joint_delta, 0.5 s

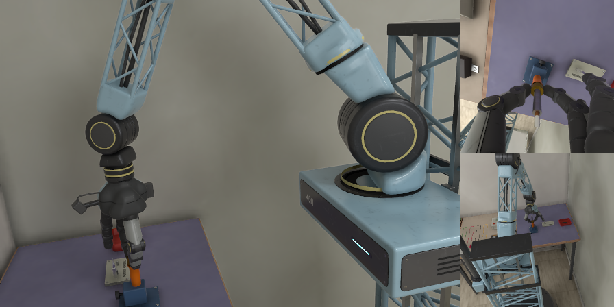R joints 17 29 -4 126 6 25 48, 540 -182 123, 0 1 -100, 26 -97 -1, 19, tips 0 -23 175, 30 95 176, 0 20 178, -30 95 176. Torso joints 545. Camera 487 708 591, -19 -94 -29, -97 22 -7

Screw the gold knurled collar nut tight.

R356516332501687518958485t500507498i500500500m500486495r500500500
